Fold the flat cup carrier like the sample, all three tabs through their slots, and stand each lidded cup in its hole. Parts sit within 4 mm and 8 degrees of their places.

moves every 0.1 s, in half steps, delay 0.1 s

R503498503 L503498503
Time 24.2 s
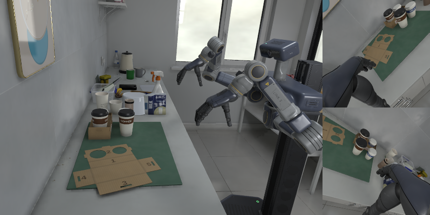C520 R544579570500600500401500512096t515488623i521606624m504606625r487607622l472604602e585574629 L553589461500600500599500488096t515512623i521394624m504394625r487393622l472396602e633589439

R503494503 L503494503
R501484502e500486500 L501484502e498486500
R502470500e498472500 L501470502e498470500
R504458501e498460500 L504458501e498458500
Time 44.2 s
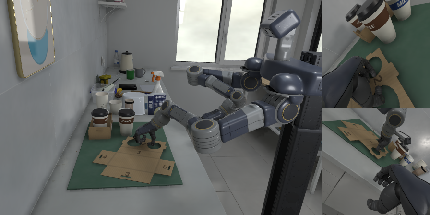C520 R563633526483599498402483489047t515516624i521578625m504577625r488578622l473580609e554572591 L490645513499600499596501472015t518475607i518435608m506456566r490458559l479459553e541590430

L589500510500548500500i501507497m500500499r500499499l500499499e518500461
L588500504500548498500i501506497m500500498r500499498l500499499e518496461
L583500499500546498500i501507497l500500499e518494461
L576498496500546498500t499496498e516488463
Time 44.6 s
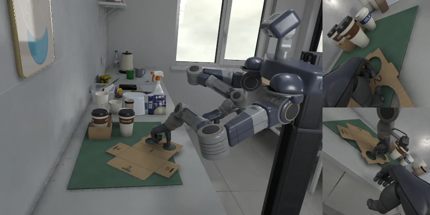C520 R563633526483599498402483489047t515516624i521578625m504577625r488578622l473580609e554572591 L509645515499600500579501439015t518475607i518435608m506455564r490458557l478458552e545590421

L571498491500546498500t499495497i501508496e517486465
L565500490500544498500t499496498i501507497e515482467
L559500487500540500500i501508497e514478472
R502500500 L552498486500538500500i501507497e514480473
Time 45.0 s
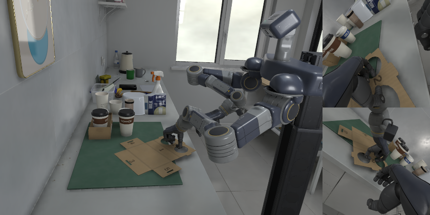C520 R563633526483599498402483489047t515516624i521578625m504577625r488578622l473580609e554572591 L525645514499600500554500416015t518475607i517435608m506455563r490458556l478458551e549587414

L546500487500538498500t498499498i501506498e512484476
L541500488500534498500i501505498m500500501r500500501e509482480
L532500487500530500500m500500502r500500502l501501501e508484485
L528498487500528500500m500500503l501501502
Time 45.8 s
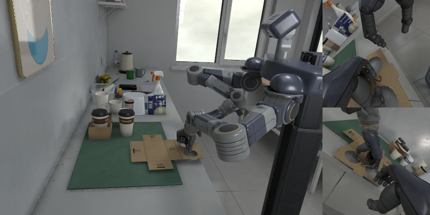C520 R563633526483599498402483489047t515516624i521578625m504577625r488578622l473580609e554572591 L540645508499600501511501401015t517475607i518435609m506455566r490458559l478459553e554582406

hold
hold
L502498500
hold
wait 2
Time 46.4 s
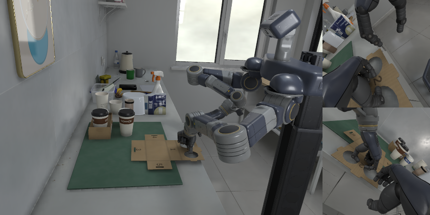C520 R563633526483599498402483489047t515516624i521578625m504577625r488578622l473580609e554572591 L541646508500600501509501400015t517475607i518435608m506455566r490458559l478459553e554582406

L502500502
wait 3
L500498502t500499499i500502499
L500496502t501500500i500501500
L502494500t500502500i500498500
L502488500t500503500i500497500
R502500500500498502500 L498470498t499506500i499492500m500500501r500500501l500500501
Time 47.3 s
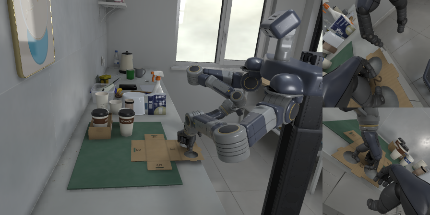C520 R563633526483599498402483489047t515516624i521578625m504577625r488578622l473580609e554572591 L540645508500600501509501400017t517477607i517434609m506455566r490458559l478459553e554582406

R502500498 L491454495t498512506i498485503m500501504r500502503l500500502e497468496
R501504492499498506500 L478454487t498514512i499486508m500501505r500501504l500500503e501470494
R500508488498498511500 L460464480498498502500t498508508i499491507m500500505r500501504l500500503
R499510482496494515500 L432478464494498501500i499494505m500500504r500501503
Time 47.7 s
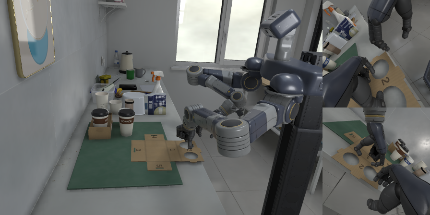C520 R563633525481598498403481488047t515516624i521578625m504577625r488578622l473580609e553572589 L538637507500600501509501400035t515488613i516420613m506456570r490459562l478460555e554577405

R498512476497492519500 L403486449490496502500t499501501r500500502l500500502
R496516474498492523500 L387490439488496502500t501501501r500500502e496494503
R494518475498494523500 L385492437488496504500i500500501m500500501e489488510
R494520475496494523500e490520447 L392498444490496504500l501501501e480496517
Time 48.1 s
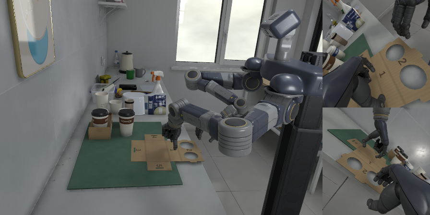C520 R561637519466594494408466483047t515516624i521578625m504577625r488578622l473580609e549579576 L515634495499600493512494401041t515492618i515414618m506456574r490460565l478460558e553575405

R496520474495492521500 L399502451490498504500e481504523
R494518477495492519500 L404510456493498505500e476506530
R493516479497494517500 L409518460493498505500e475510534
R491512483498496512500e500512488 L424520465e475512532
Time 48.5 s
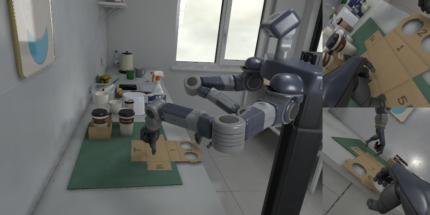C520 R559641514453587489415451480047t515516624i521578625m504577625r488578622l473580609e548583567 L492635484497599488514488402041t516492618i515415618m506456574r490460566l479461559e549576411

R490510487497496509500e503512506 L441520475496500503500
R487510492e503506518 L468518487496500503500
R485508494e502502524 L489516496
R483504497e504500526 L500516500
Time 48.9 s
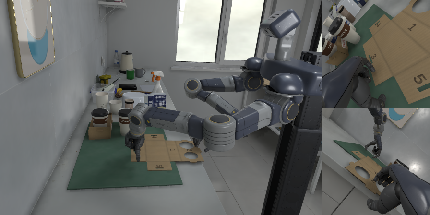C520 R556643511449585487418447479047t515516624i521578625m504577625r488578622l473580609e549585569 L481640479496599485514486402041t516492618i515415618m506456574r490460566l479461559e546578415

R483502497e506500523 L502516502
R488502498e505502521 L502512502
R492502499e507506519 L502508500
Re504504515
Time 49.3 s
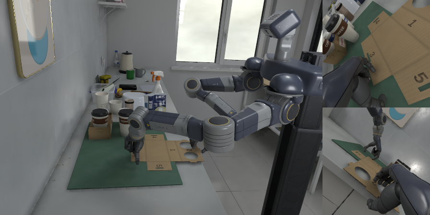C520 R552644510449585487418447479047t515516624i521578625m504577625r488578622l473580609e550586573 L481643479495599485514486402041t516492618i515415618m506456574r490460566l479461559e546580416

R498500500
R500500500
hold
Li500498501
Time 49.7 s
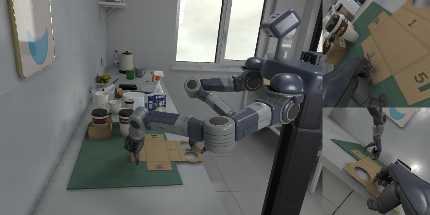C520 R552644510449585487418447479047t515516624i521578625m504577625r488578622l473580609e550586574 L481643479495599486514487402041t516492618i515415618m506456574r490460566l479461559e546580416

R496498501 L504506499
R490494500 L504508499
R490484500 L504510499
R496472501
R494464501 L504510497i500497501
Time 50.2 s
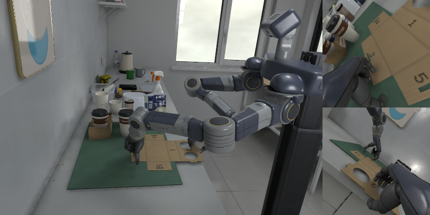C520 R550642510449585487418447479047t515516624i521578625m504577625r488578622l473580609e550584575 L481643479495599486514487402041t516492618i515416618m506456574r490460566l479461559e546580416

R490458500e498466511
R484452499500502498500e498458514
R482444499e502456524
R473432498501502496500t500501500e506448538 Li501496501
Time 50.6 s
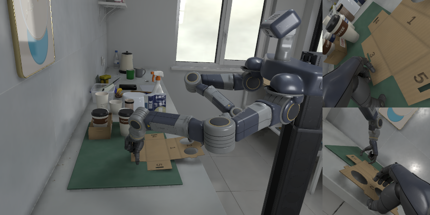C520 R547632509449585487417448479047t515515624i521578625m504577625r488578622l473580609e550575580 L481643479495599486514487402041t515492618i515415618m506456574r490460566l479461559e546580415

R465420499503502493500e511436543 Le497500505
R453410497504502489500e521424553
R443406495504500485500e531422558
R434408494505500479500t500502500e535430555
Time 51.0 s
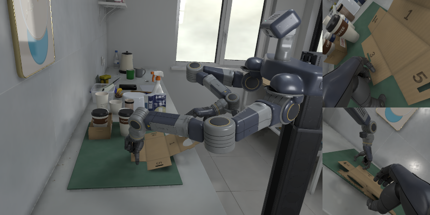C520 R540617509454588490414453479048t515515624i521578625m504577625r488578622l473580609e552564587 L481643479495599486514487402041t515492618i515415618m506456574r490460566l479461559e546580415

R428416495504500477500e533442541
R418422493504500475500
R410426492506500471500
R405438491506500471500 Li500496502
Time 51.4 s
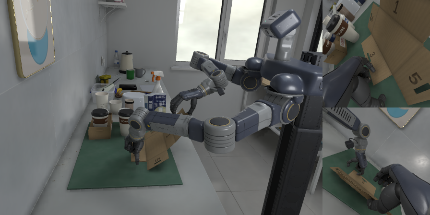C520 R522597508472596494407471478047t515516624i521578625m504577625r488578622l473580609e559550595 L481643479495599486515487402041t515492618i515415618m506456574r490460566l479461559e546580415

R407452490506498473500e487488470
R412466492506498475500e481494458
R414474493506500477500t500502501e478500449 L504512499i500495501
R422482494505502479500e477504445
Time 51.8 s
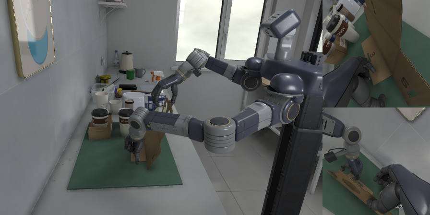C520 R505588506491600498403490476047t515516624i521578625m504577625r488578622l473580609e556548590 L481643479495599487514487402041t516492618i515415619m506456574r490460566l479461559e546580415

R430486495503502481500t501502500e479504445
R447492498504500487500t501501500e485504454
R464496500503500491500e490502465
R482498503 Li500494501
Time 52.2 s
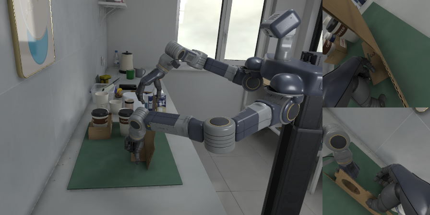C520 R491585505505600501403505476046t515517625i521578625m504577625r488578622l473580609e552548578 L481643479495599487514488402041t516492618i515415618m506456574r490460566l479461559e546580415

R500498502
R527502504499500506500t500500499
R552506508498500512500
R580514510495500519500
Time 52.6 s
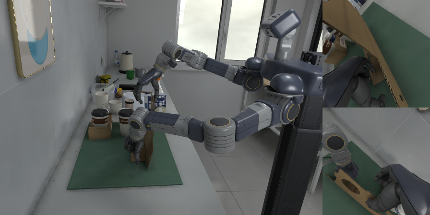C520 R491585505506600502403506477046t515516625i521578625m504577625r488578622l473580609e552548578 L481643479495599487514488402041t516492618i515415618m506456574r490460566l479461559e547580415

R601520512494500523500e529492568
R605528512494500525500e530490560 Li499494501
R599538511494500527500e523498545
R593550510492500528500e515508532
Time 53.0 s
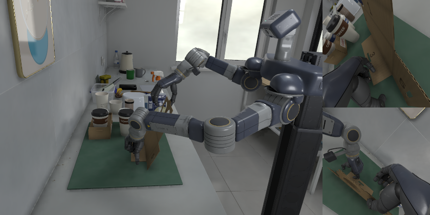C520 R510589507488599498403488477046t516516624i521578625m504577625r488578622l473580609e558547591 L481643479495599487514488402041t516492618i515415618m506456574r490460566l479461559e547580415

R591562510492500528500 L502508500
R582568507494500525500 L503492495
R574572507495500521500 L505472493i500494501
R566574506495500519500e474540466 L506448489498500498500i501499500
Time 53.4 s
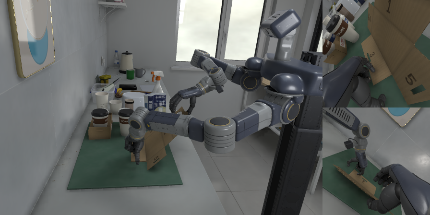C520 R530603508466594492409465478046t516516624i521578625m504577625r488578622l473580609e557553594 L481641478495599486514486402044t516492618i514410619m506456574r490460566l479461559e547579415

R559574505497500517500 L510436484500502498500i501504499
R549570502496500515500 L523452478i500505499
R539568502496500513500e477558455 L534476472501502496500
R531564501498500511500e481552458 L550488468501504496500e530494461
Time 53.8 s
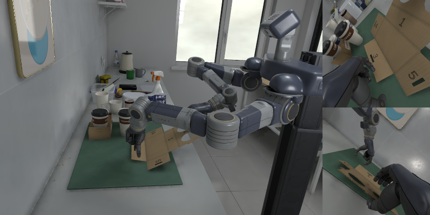C520 R540617509456589489413455479046t516516624i521578625m504577625r488578622l473580609e552562587 L483631475496599485513486402042t516492618i515413618m506456574r490460566l479461559e548575411

R523558502499500508500e488546465 L563494466504506497500e541496451
R519548503499500506500 L568502467504506497500
R514538502 L567510473503506495500
R509532503500500502500 L565516478503506495500
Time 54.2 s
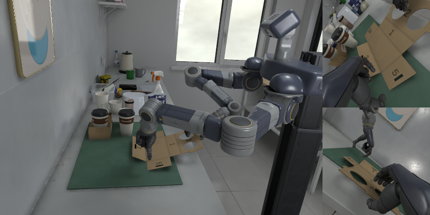C520 R545630509450586488417448480046t516516624i521578625m504577625r488578622l473580609e549572579 L496630468497599488509488401041t516492618i515414618m506456574r490460566l479461559e557574401

R505528503 L560520480503504495500
R504522501 L548518484504504497500e533512477
R504514501500500502500 L535514490
Re499500492 L518506497500502498500
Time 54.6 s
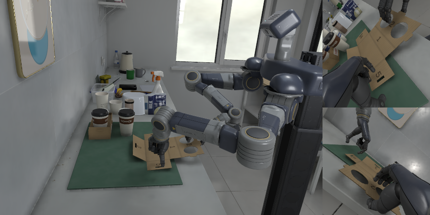C520 R546636509449585488417448480046t516516624i521578625m504577625r488578622l473580609e549578577 L509635463499600491505491401041t516492618i515414618m506456574r490460566l479461559e568578393

L506502501
hold
hold
hold
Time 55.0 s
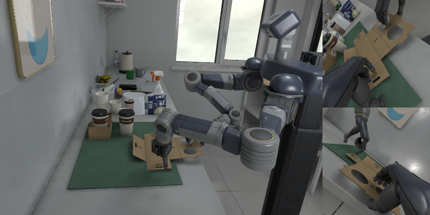C520 R546637510449585488418447480046t516516624i521578625m504577625r488578622l473580609e549578576 L510635463500600491504491401041t516492618i515414618m506456574r490460566l479461559e568579393

hold
hold
R503500504
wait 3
Lt504498501i500497500m500500501
Lt529484501i502487500m499501515r500501505l500500501
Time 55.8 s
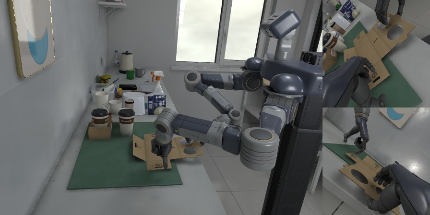C520 R546637510449585488417447480046t516516624i521578625m504577625r488578622l473580609e549578576 L510635463500600491504491401041t516492618i515414618m506456574r490460566l479461559e568579393

Lt550462492i505465495m497471545r498491534l500501514
Lt550442476i508456487m497418543r494449553l493479540
Lt525433462i509460479m499399512r493405530l481436537
Lt495441462i507478484m501426485r494413500l479423512
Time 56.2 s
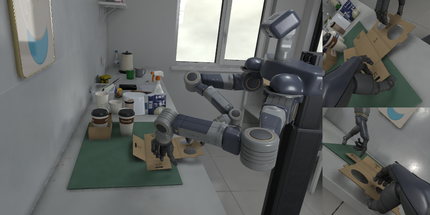C520 R546637510449585488417447480046t516516624i521578625m504577625r488578622l473580609e549578576 L510635463500600491504491401040t566457611i519380614m504426622r488449604l479460579e568579393

Lt482463477i504490491r499451482l487441486
Lt487483490i502497497m501490491l496475484
Lt492494498m500493494r500491492l502491492
L504510501506500501500t494497500m500495495r500494493
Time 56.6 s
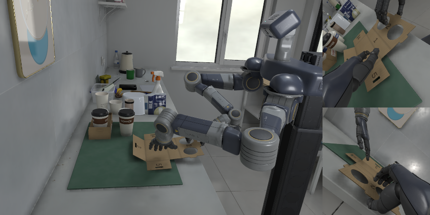C520 R546637510449585488417447480046t516516624i521578625m504577625r488578622l473580609e549578576 L510635463500600491504491401029t561399574i526357597m504352607r483362604l459380589e568579393

L506532501516498501500
L508552501522498501500l500500499
L509560503524500500500m500501500e531566501
L507558505523500502500t500501500m500501500e525560506
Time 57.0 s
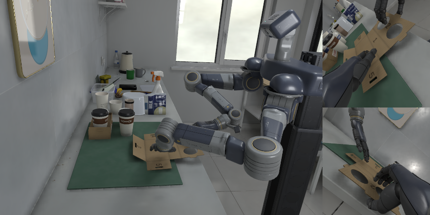C520 R546637510449585488417447480046t516516624i521578625m504577625r488578622l473580609e549578576 L511642463500600501505501400028t556396574i527357597m505349606r483356597l461377586e572587392

L505552505518500501500t500501500m500496495e520550509
R502498502t499500500 L503542504512500500500t501500500
L503532504506500501500m500496494
L503522504m500502502
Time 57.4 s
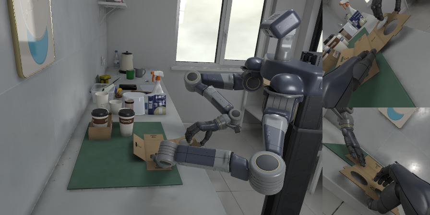C520 R547637510449585488418447480046t515516624i521578625m504577625r488578622l473580609e549577576 L511653464499599516505516401029t556396574i527357597m505347603r483356597l460377585e577598394

Lt499500500m500503503r500501501
L503508504494502499500m500501500
Rt500500501 Lm500504503
Lm500501500
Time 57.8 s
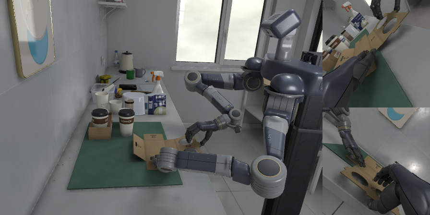C520 R547637510449585488418447480047t515516624i521578625m504577625r488578622l473580609e549577576 L511654464498598520505520402031t555396574i527356596m504345600r483356597l460377585e578601395

R496490503t501490500i500509500m500509500r500509500l500509500 Lm500504503
R486472502500500498500t501484499i500513500m500514500r500513500l500512499 L503506504491502497500m500502499
R472454502501500494500t501484499 Lm500504501
R462438502503500491500t500489499l500504499e514428548 L501506504492504499500m500501498r500500502e488490502
